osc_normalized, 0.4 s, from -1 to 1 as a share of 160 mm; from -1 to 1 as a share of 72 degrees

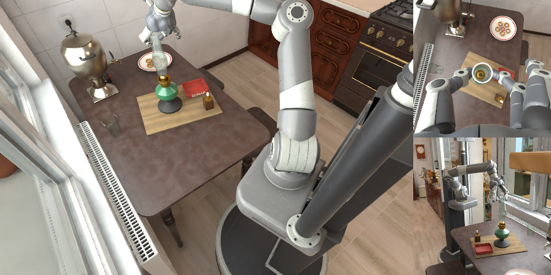R 750 -157 1141, 55 -12 -83, -21 -98 1, 33, tips 0 -30 175, 30 99 175, 0 26 178, -30 99 175. Base. Camera 1 469 1656, 40 -48 -78, -81 -59 -5

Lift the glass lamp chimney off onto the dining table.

[-0.125, 0.081, 0.045, 0.004, -0.004, 0.013, 0.76, 0.000, 0.000, 0.000, 0.000, 0.000, 0.000, 0.000, 0.000, 0.000, 0.000, 0.000, 0.000, 0.000, 0.000, 0.000]
